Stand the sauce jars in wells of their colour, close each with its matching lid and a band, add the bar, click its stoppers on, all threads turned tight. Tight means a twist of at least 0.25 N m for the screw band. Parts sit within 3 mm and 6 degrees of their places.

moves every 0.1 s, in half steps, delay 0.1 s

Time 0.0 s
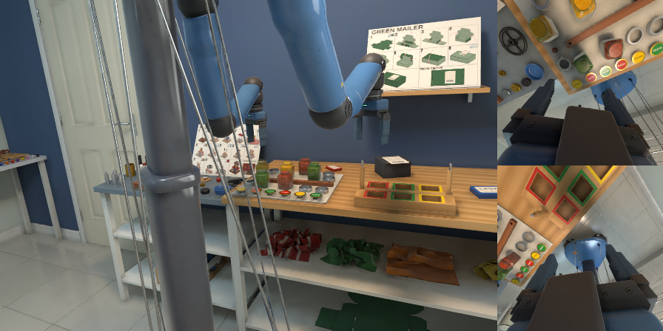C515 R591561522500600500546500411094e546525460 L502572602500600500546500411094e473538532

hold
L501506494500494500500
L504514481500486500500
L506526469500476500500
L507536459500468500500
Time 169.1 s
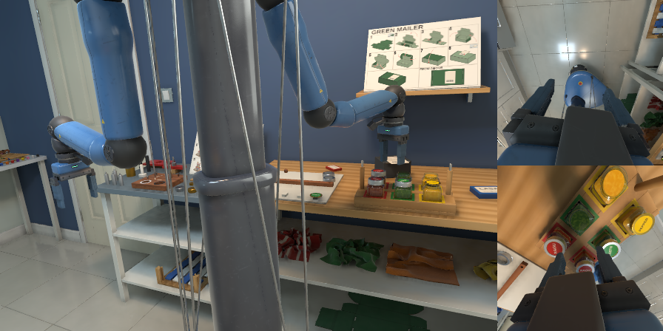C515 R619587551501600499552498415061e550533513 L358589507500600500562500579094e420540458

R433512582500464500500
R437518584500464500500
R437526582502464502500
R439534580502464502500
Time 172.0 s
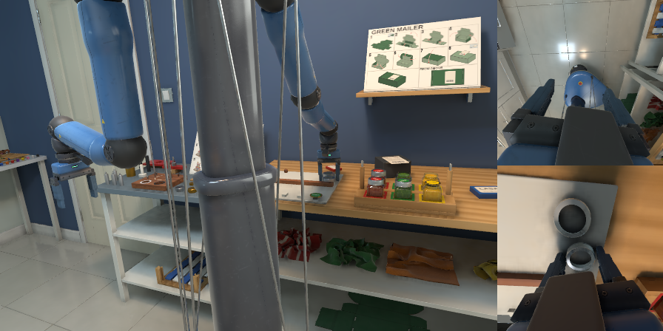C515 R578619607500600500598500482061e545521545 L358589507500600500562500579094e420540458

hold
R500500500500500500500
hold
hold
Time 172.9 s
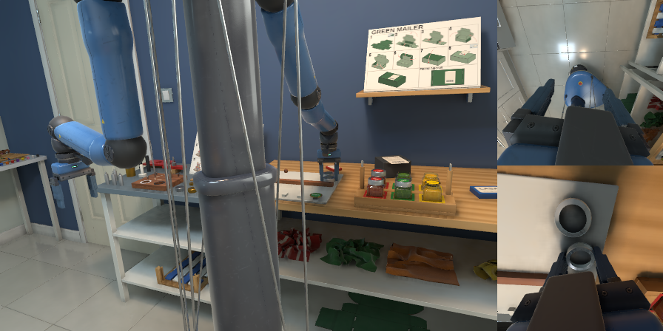C515 R578619607499600500598500483051e545521545 L358589507500600500562500579094e420540458

R504482496500498500500
R509462487502494500500
R526452463500480500500
R543448441500466500500
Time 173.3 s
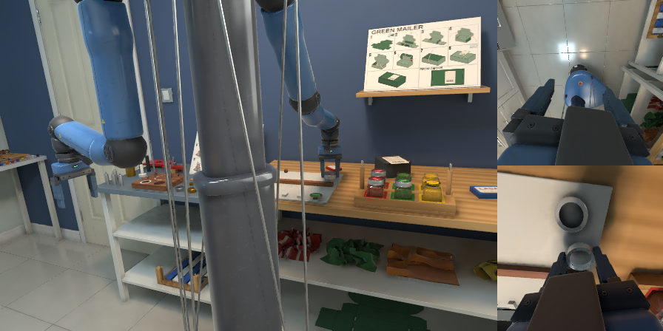C515 R579613605500600500599500487051e543524541 L358589507500600500562500579094e420540458

R552448427500460500500
R555450423500458500500
R557450423498456500500
R557448421498456498500
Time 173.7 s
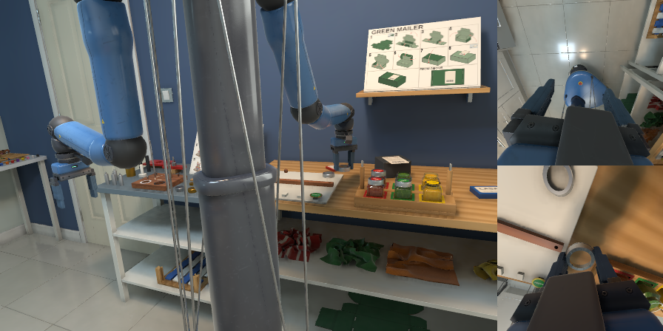C515 R592600587499600501598500522051e542532525 L358589507500600500562500579094e420540458

R559450421498454498500
R561456418498454500500
R561462416500454500500
R561470416500456500500
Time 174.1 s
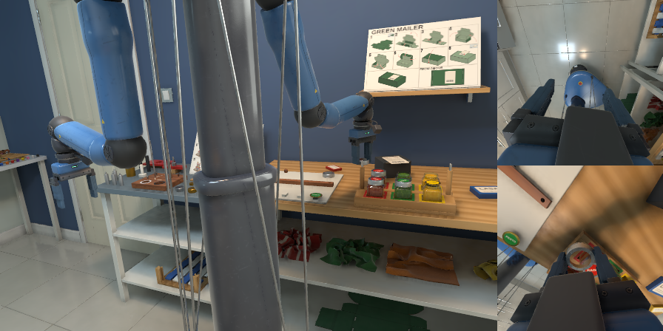C515 R604591572500600500586500550051e544533520 L357589507500600500562500579094e420540458

R561480418498458498500
R558488425498460498500
R545494440500468500500
R537498451500476500500
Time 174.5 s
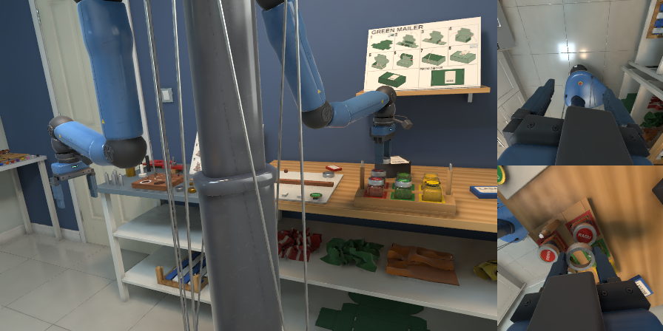C515 R617587553500600500565500576051e548533513 L358589507500600500562500579094e420540458

R542502445500472498500
R550506432500464498500
R559512421498460500500
R563516416498458500500
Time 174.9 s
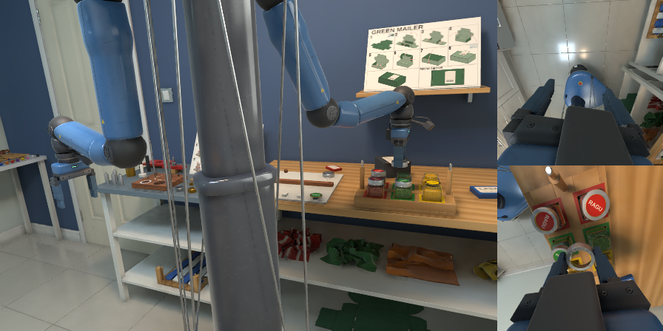C515 R627588541500600500547500588051e552532511 L357589507500600500562500579094e420540458

R563522416500456498500
R558524425500458498500
R540518445500470498500
R524512467500482498500
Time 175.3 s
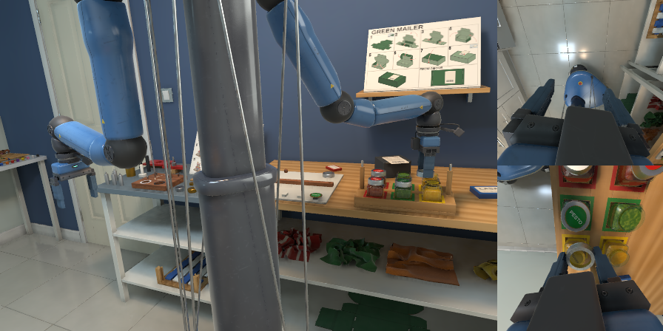C515 R640593522500600500515500599051e562528506 L358588507500600500562500579094e420540458

R512506482500490498500
R505502491500494500500
R504502496
hold
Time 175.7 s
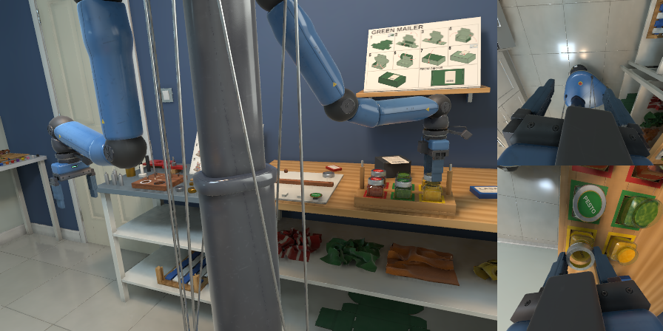C515 R642595520500600500510500600051e564527505 L357589507500600500562500579094e420540458

hold
hold
hold
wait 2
R500502500498500500500
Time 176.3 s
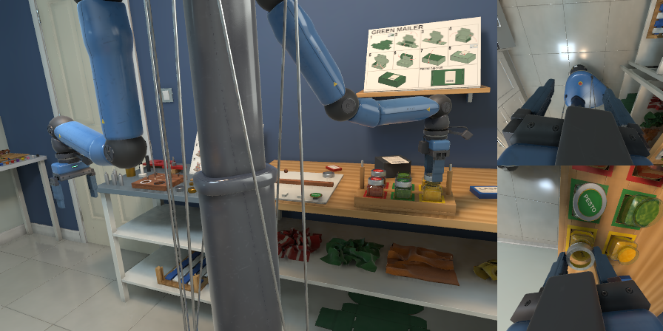C515 R642595520500600500510500600051e564527505 L358589507500600500562500579094e420540458

R500506502
R500508504
R500508502
R500508500
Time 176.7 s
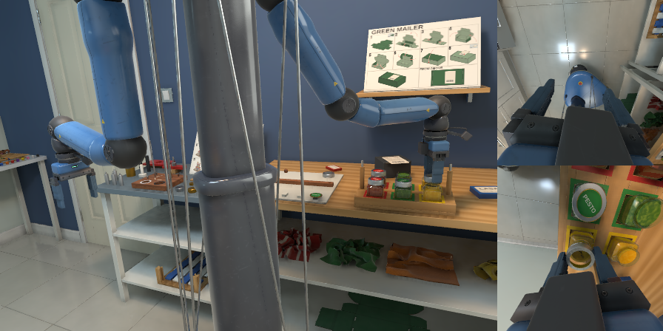C515 R643596520500600499510501600051e565527506 L358589507500600500562500579094e420540458

R500508500
R500510500
R500510500
R500508500
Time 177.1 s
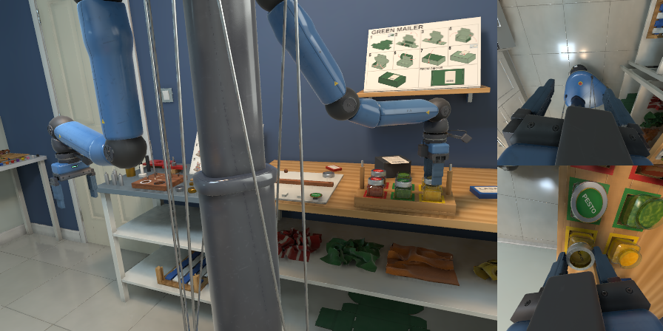C515 R643598520500600499510501600051e565527506 L358589507500600500562500579094e420540458

R500508500
R500506500
hold
hold
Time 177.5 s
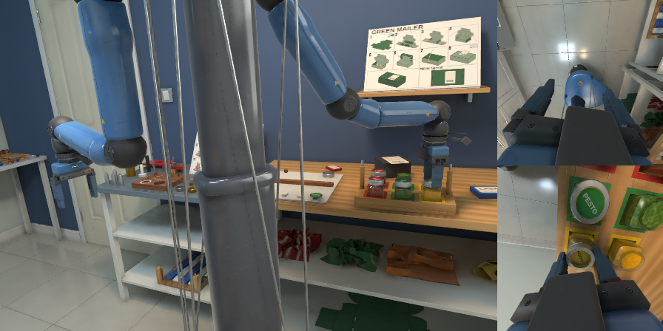C515 R643600520500600499510501600051e565527506 L358589507500600500562500579094e420540458

R500502500500528500490
R500502500500558500500
R500502500500582498500
R500502502500598498500
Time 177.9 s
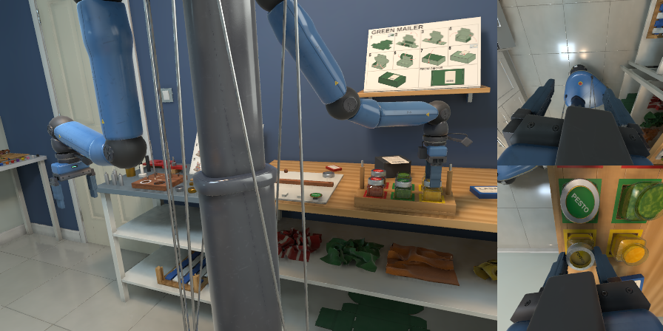C515 R643600520500600499531501595051e565527506 L357589507500600500562500579094e420540458

R500502502500604498500
R500502500500606498500
R502502500500606498500
R502502500500606498500
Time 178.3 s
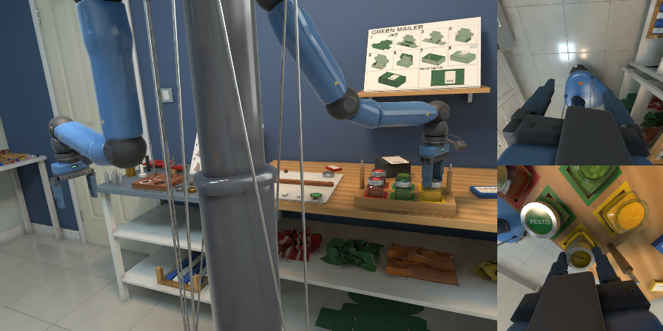C515 R643600520501600499589500546051e565527506 L357589507500600500562500579094e420540458

R502502500500606498500
R502502500500606498500
R502502500500604498500
R502502500500604498500
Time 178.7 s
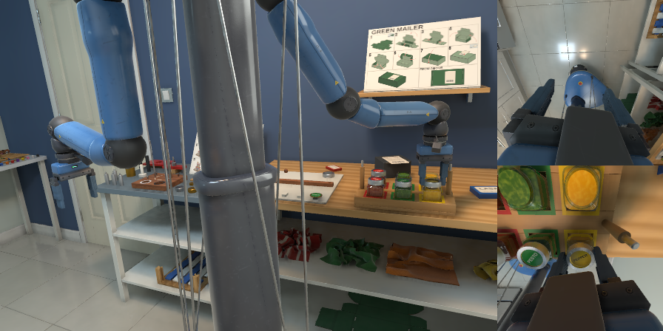C515 R643600520500600499590499457051e566526506 L357589507500600500562500579094e420540458

R502502500500606498500
R502502500500606498500
R502502500500606498500
R502502500500606498500
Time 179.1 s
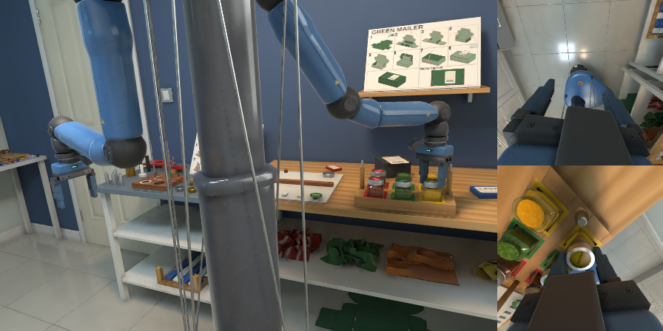C515 R643600520500600499531499405051e566526506 L357589507500600500562500579094e420540458

R502502500500606498500
R502502500500606498500
R500502500500604498500
R500502500500604498500
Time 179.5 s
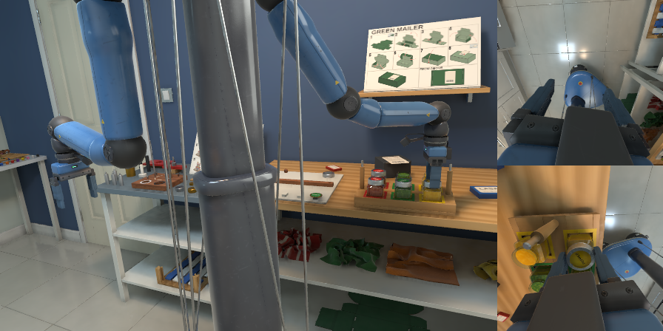C515 R643600520500600499461499408051e566526506 L357589507500600500562500579094e420540458

R500504500500606498500
R500504500500606498500
R500504500500606500500
R500504500500606500500
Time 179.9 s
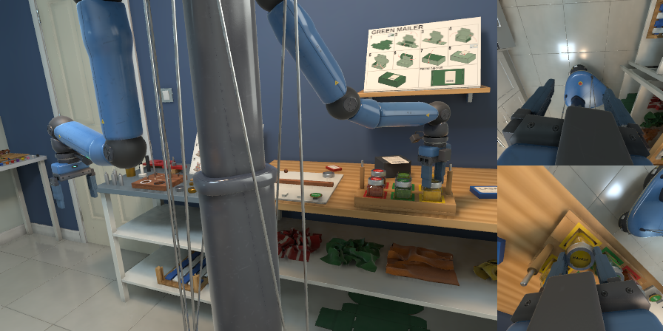C515 R643600520501600499404500474051e566526506 L357589507500600500562500579094e420540458

R500502500500606498500
R500502500500606498500
R500502500500606498500
R500502500500602498500
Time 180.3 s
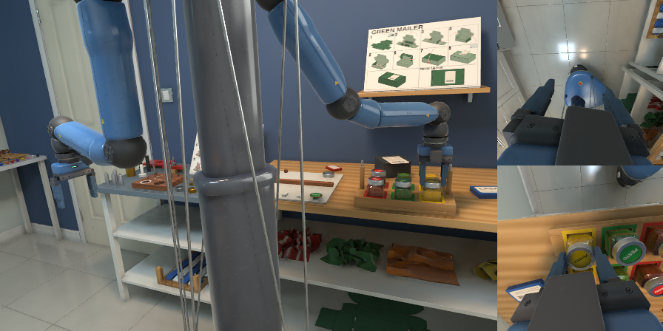C515 R643600520500600499410501543051e565527506 L357589507500600500562500579094e420540458

R500502500500588500500
R500502500500568500510
R500502500500538500509
hold
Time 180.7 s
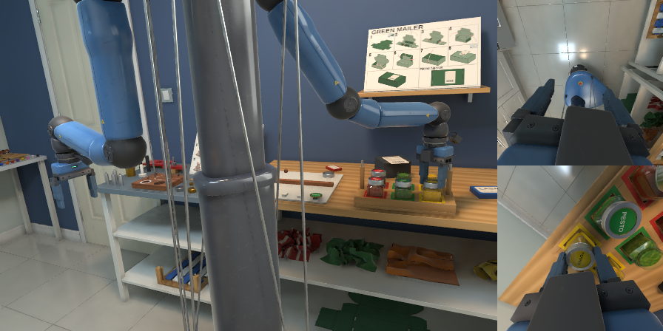C515 R643601520500600499456501590051e565526506 L357589507500600500562500579094e420540458

R500502500500502500500
R500500500500494500500
R500500500498466500500
R500500500498436500500
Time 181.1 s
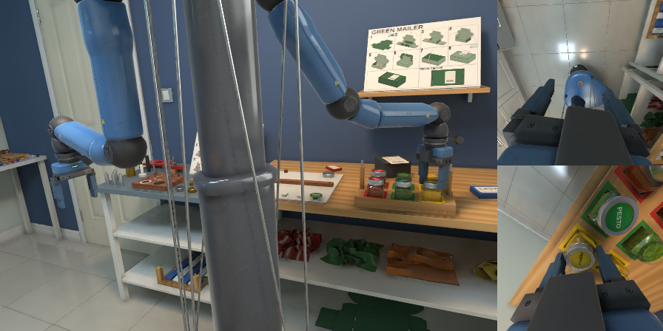C515 R643601520500600499456501590060e565526506 L358589507500600500562500579094e420540458

R500498500500418500500
R502498500500412500500
R502500500500410502500
R500500500500408502500
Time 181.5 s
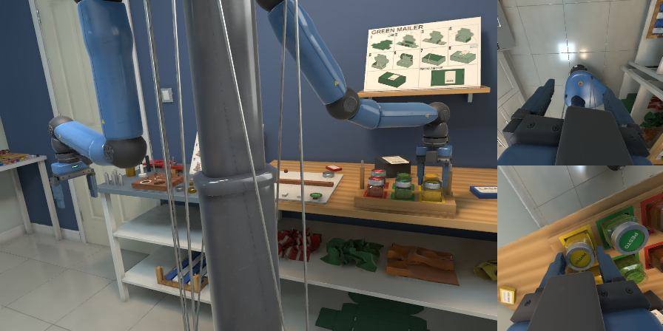C515 R643601520501600499416501554060e565527506 L358589507500600500562500579094e420540458

R500500500500408500500
R500500500500408500500
R500500500498408502500
R500498500498408502500
